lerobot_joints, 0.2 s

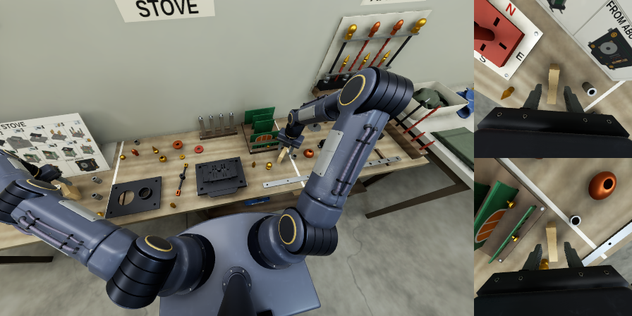R joints 12 36 -10 100 -21 39 38, 452 -350 85, 0 0 -100, -68 -74 0, 44. L joints 50 64 -1 21 -11 79 -13, 457 704 83, 0 0 -100, 60 -80 0, 44. Torso joints 476. Base. Camera 41 -12 756, 52 -11 -85, -20 -98 0
{"right_j1.pos": 12.4, "right_j2.pos": 35.8, "right_j3.pos": -9.9, "right_j4.pos": 100.0, "right_j5.pos": -20.6, "right_j6.pos": 39.4, "right_j7.pos": 37.9, "right_grip.pos": 40, "left_j1.pos": 49.8, "left_j2.pos": 64.0, "left_j3.pos": -1.5, "left_j4.pos": 21.4, "left_j5.pos": -11.5, "left_j6.pos": 79.0, "left_j7.pos": -13.0, "left_grip.pos": 40, "t1.pos": 476.2, "forward.pos": 0.0, "left.pos": 0.0, "turn_left.pos": 0.0}

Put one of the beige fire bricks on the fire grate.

{"right_j1.pos": 12.5, "right_j2.pos": 36.5, "right_j3.pos": -10.1, "right_j4.pos": 100.1, "right_j5.pos": -20.6, "right_j6.pos": 38.6, "right_j7.pos": 38.2, "right_grip.pos": 40, "left_j1.pos": 49.8, "left_j2.pos": 63.9, "left_j3.pos": -1.6, "left_j4.pos": 22.7, "left_j5.pos": -11.5, "left_j6.pos": 77.7, "left_j7.pos": -12.6, "left_grip.pos": 40, "t1.pos": 476.2, "forward.pos": -0.2, "left.pos": 0.2, "turn_left.pos": 0.0}
